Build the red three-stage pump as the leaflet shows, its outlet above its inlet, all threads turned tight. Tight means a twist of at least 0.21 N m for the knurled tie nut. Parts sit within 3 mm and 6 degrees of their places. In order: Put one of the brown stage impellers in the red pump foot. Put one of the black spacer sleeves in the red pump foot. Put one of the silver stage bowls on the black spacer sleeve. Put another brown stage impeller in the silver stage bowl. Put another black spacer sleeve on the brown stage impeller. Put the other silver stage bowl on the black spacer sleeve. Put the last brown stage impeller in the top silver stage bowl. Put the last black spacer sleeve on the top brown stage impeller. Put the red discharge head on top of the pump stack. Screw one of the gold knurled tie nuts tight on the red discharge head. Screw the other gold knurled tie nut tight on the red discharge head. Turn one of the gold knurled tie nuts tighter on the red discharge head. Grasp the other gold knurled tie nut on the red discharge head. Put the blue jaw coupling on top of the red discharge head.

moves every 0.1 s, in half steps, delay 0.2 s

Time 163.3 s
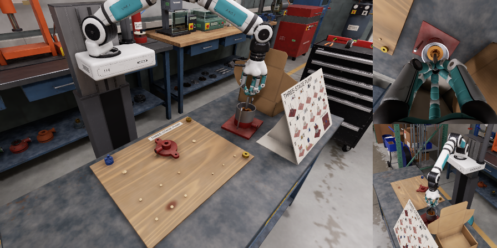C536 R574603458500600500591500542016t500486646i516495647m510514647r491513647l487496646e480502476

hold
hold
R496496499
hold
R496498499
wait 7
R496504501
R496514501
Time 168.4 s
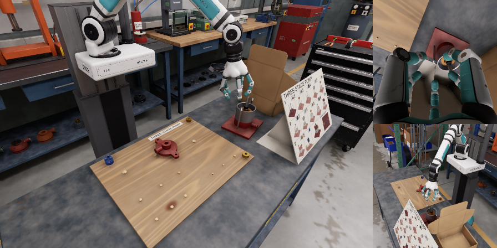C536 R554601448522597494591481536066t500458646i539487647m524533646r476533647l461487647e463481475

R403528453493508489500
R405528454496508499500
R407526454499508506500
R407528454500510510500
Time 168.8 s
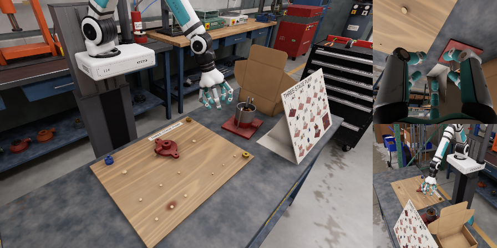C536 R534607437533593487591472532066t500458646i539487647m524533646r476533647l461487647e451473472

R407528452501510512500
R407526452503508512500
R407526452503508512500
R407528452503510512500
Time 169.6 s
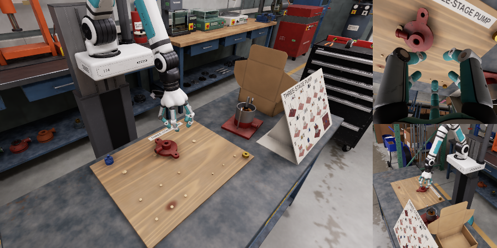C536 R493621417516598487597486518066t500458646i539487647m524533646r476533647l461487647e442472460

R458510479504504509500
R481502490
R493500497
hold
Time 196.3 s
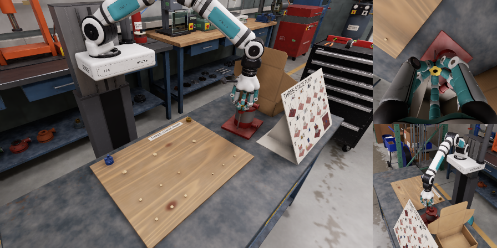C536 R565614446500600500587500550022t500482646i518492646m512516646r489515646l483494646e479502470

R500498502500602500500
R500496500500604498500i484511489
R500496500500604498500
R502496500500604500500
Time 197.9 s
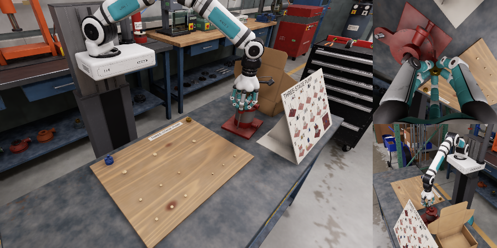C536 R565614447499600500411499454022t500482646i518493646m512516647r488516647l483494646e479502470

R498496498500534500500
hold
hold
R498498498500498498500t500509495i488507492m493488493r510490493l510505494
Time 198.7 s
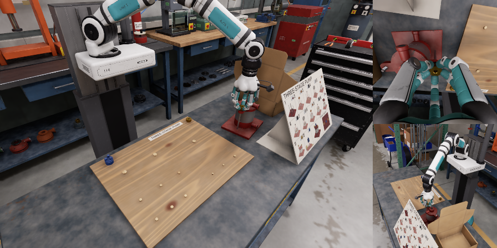C536 R565614446500600500400500506023t500482646i518493646m512517647r488516647l482494646e479502470

R496498499500416498500t500499500i501500500m501500500r500501500l500500499
R496498501500400498500t500497500i503499500m502502500r499503500l497500500
R496496501500396500500t500494499i504499500m502503499r499504499l496500499
R496496501500396500500t500495499l495499499
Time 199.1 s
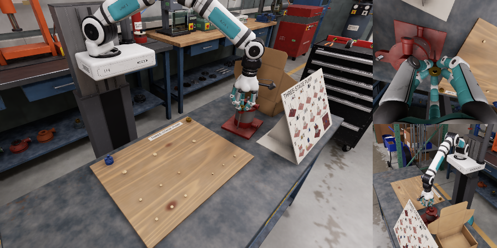C536 R566614446500600500404500472027t500480647i519493646m513518647r486517647l480493647e479502470

R498498500500396500500t500498500r500501500l498499500
R498498500500396500500
R496498501500396500500l500500501
R496496501500398500500
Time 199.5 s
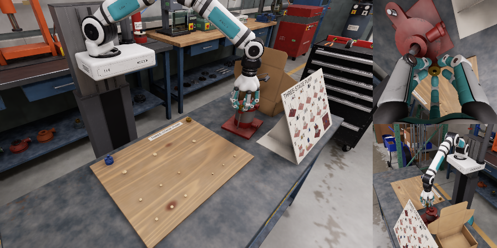C536 R565614446500600500453500412034t500475646i523492646m515520646r485521646l476492646e479502470

R496496501500398500500
R498498498500396500500
R498498498500396500500
R496498501500396500500
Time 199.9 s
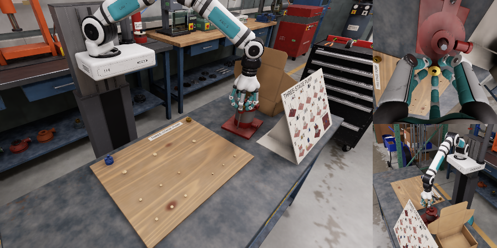C536 R565614446500600500530500405034t500475646i523492646m515520646r485520647l476492647e479502470

R496498501500396500500
R496498501500396500500
R498498498500398500500
R498496498500398500500
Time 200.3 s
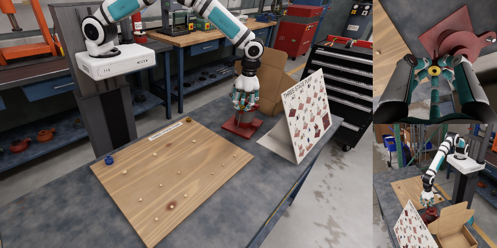C536 R565614446500600500589500455034t500475646i523492646m515520646r485520647l476492647e479502470

R496496501500396500500
R496498501500396500500
R496498501500396500500
R498498500500396500500
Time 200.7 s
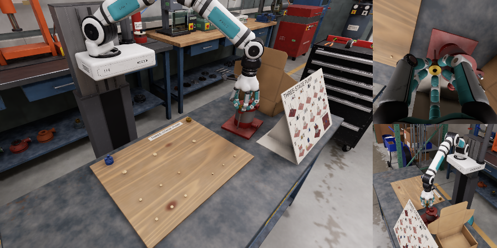C536 R565614446500600500595500532034t500475646i523492646m515520646r485520647l476492647e479502470

R498496500500396500500
R496498501500398500500
R496498501500398500500
R498498500500396500500
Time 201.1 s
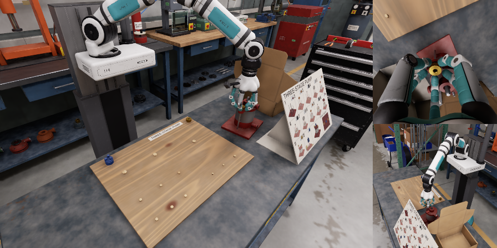C536 R565614446500600500543500590034t500475646i523492646m515520646r485520647l476492647e479502470

R498496500500396500500
R496496499500396500500
R496498499500396498500
R498498500502398498500
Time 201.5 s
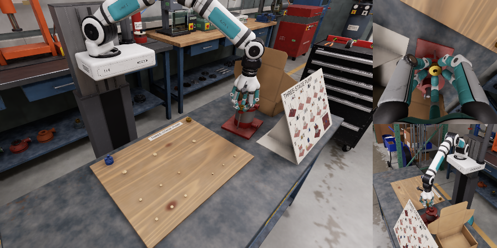C536 R565614446499600500466500594034t500475646i523492646m515520646r485520647l476492647e479502470

R498496500500424500500
R496498499500466500500
R496498501
hold
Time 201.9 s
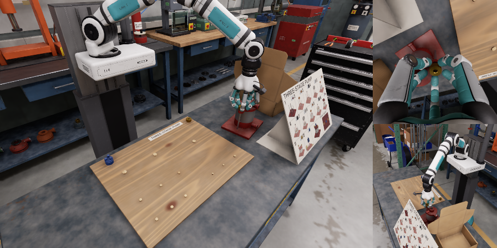C536 R565614446500600500413500549034t500475646i523492646m515520646r485520647l476492647e479502470

Rr500499500
Rt500503500i497501500m498498500r503496500l504501500
R496498501498502500500t500504500i496502500m497497500l505502500
Rt500504500m497497500r503495499l505502499
R496498501500504500500t500504500i496502500m497496500r504495499l505502499
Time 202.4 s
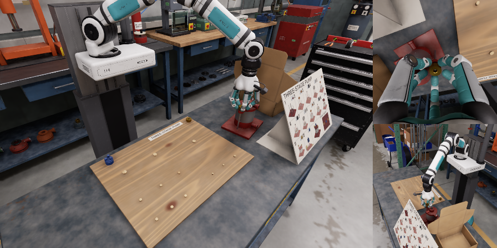C536 R565614446500600500411500546032t500476646i523492646m515520646r486519647l477492647e479502470

R496498499500530500500t500504500i501500500m498496500r501499500l505502500
R496498499500572498500t500501500i499500500m500499500l501500500
R496498499500596498500t500505497i492503496m496495496r505492495l507502496
R496498499500602500500t500510494i485505492m491489492r509486491l514503491
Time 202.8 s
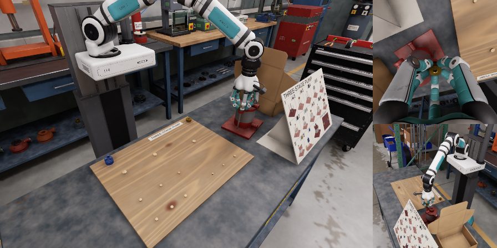C536 R565614446499600500416500555024t500480647i520493647m512517647r489516647l481494647e479502470

R498498500500604500500t500513493i482507490m489486491r511483489l518505489
R498496500500604500500m490487491
R496496501500604500500
R496496501500604500500
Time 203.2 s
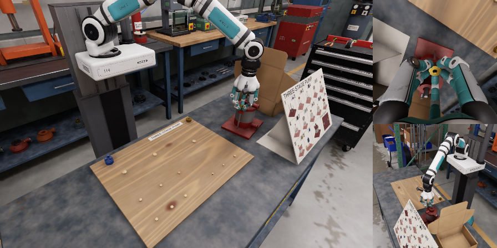C536 R565615446500600500478500597022t500481646i519493646m511515646r490515646l482494646e479502470

R496496501500604500500r509484490
R496496501500604500500
R496496501500604500500
R496496501500604500500
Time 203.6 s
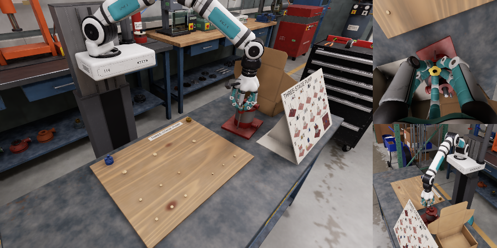C536 R565615446499600500554500584022t500481646i519494646m511515646r490515646l482494646e479502470

R496496501500604500500
R496496501500604498500
R496496501500604498500
R498496500500604500500
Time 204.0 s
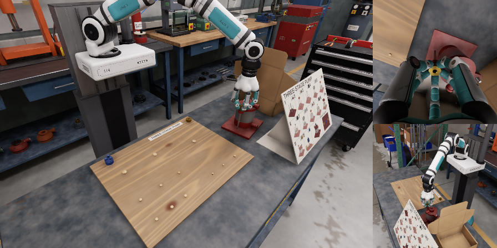C536 R565615446499600500598501520022t500481646i518494646m511515646r489515646l482494646e479502470

R498496500500604500500
R498496500500604500500
R498496500500604500500
R498496500500604498500
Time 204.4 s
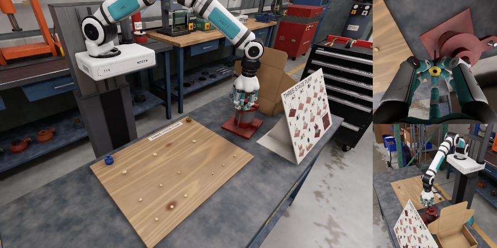C536 R565615446500600500583500444022t500481646i518494646m511515646r489515646l482494646e479502470

R498496500500604498500
R498496500500604500500
R498496500500604500500
R498496500500602498500i484506491m491488492r509483489l517506490
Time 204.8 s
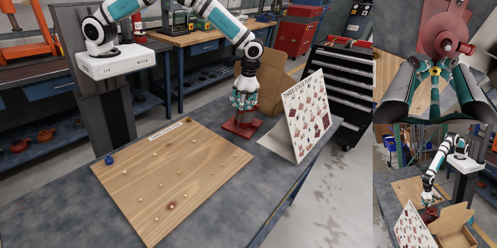C536 R565615446500600500517500402022t500481646i518494646m511516646r489515646l482494646e479502470

R498496500500602498500
R498496500500604500500
R498496500500604500500
R498496500500604500500
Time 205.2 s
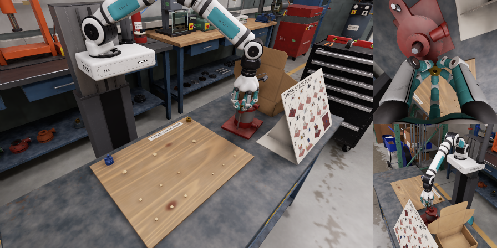C536 R565615446500600500442500418022t500481646i518494646m511516646r489515646l482494646e479502470

R498496500500604498500
R498496500500592498500
R498496500500552500500
hold
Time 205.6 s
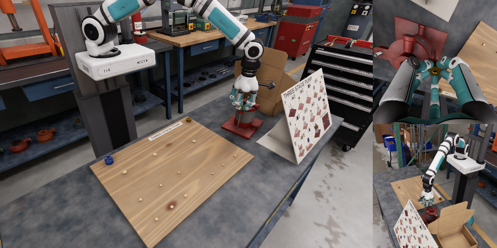C536 R565615446500600500401500484022t500481646i518494646m511516646r489515646l482494646e479502470

hold
Rt500511494i485505492m492489493r508484490l515506491
R498496500500496500500t500505497i493502496m496495497r504493496l507503496
Rt500499500i500501500m500499500r500500501l500499500
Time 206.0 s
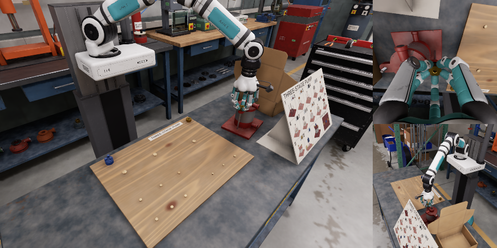C536 R565615446500600500400500508022t500481646i518494646m511516646r489515646l482494646e479502470

R496496501500490500500i501500500m501500500r500501500
R496496501500454498500t500499500l499500500
R496498501500416498500i500499499m500500499r500500499
R498498498500398500500t500498499i501499499m501501499r499501499l498500499
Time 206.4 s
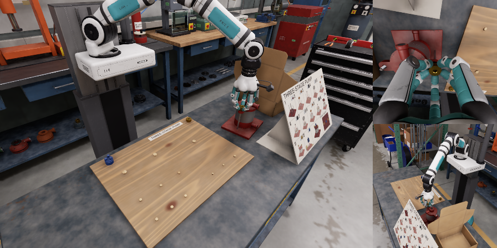C536 R565615447500600500400500499025t500480646i520494647m512518647r488517647l481493646e479502470

R498498498500396500500t500497499i503498499m502502499r498502499l497499499
R496498499500396500500t500497500i502499500r498502499l498499500
R496498501500396500500m501501500r499502500
R498498500500396500500l499500501
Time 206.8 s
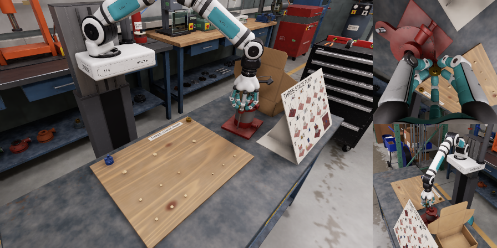C536 R565615446500600500429500430030t500477645i522493645m513519645r487518646l479493645e479502470

R498498500500396500500t500499501m500500501l499500501
R496496499500398500500i501500501m501500501
R496496499500398500500l499500500
R496498501500396500500
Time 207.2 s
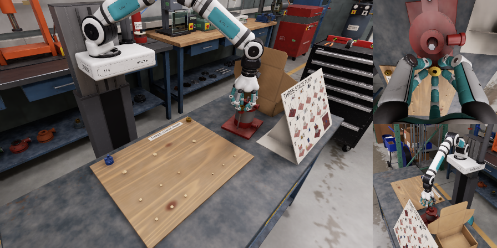C536 R565615447500600500501500400032t500476646i523492646m514520646r486519646l477493647e479502470

R498498500500396500500
R498498500500396500500
R496498501500396500500
R496498501500396500500
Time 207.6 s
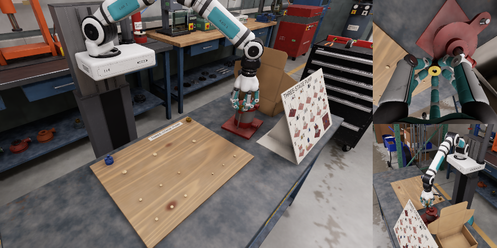C536 R565614446500600500572500430033t500475647i523493647m515520646r486520646l477493647e479502470

R498496498500396500500
R498496498500396500500
R496498501500398500500
R496498501500398500500
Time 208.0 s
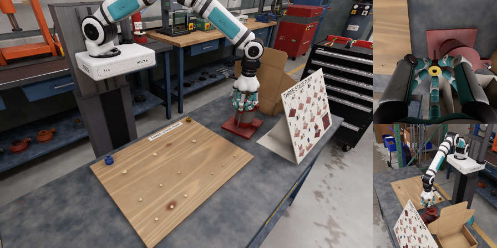C536 R565614446500600500600500503033t500475647i524493647m515520646r486520646l477493647e479502470

R496498501500396500500m500501500
R498498500500396500500
R498498500500396500500
R496496501500396500500
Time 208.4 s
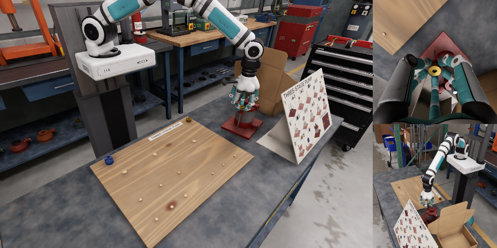C536 R565615446500600500568500573033t500475647i524493647m514520646r486520646l477493647e479502470

R496496501500396500500
R498498500500396498500
R498498498500396498500
R496498499500396500500
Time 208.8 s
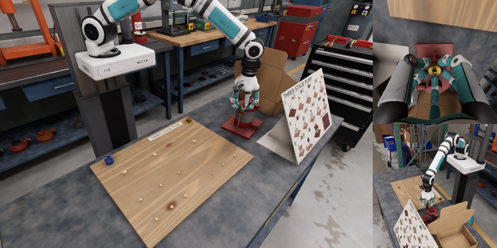C536 R565614447499600500495500600033t500475647i524493647m514520646r486519646l477493647e479502470

R496498501500398500500
R496498501500398500500
R498496500500424500500
R498496498500466500500
